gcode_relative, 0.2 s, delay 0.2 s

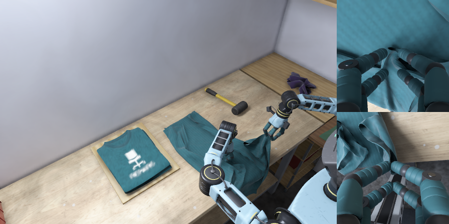R 420 -210 1045, 0 25 -97, -17 -95 -25, 0, tips 18 -9 129, 19 5 128, -19 5 128, -19 -5 128. L 520 -2 928, 0 0 -100, -67 -75 0, 15, tips 19 15 131, 19 -16 131, -19 -15 131, -19 15 131. Base. Camera 1 625 2049, 61 -37 -71, -56 -83 -5

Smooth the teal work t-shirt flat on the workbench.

T2 G91 G1 X9.8 Y6.1 Z7.5 A-0.7 B-1.5 C5.9 S21.1
T2 M100 (thumb) 0.0 1.1 0.0
T2 M100 (index) 0.0 -1.9 0.0
T2 M100 (middle) 0.0 -1.0 0.0
T2 M100 (ring) 0.0 1.3 0.0
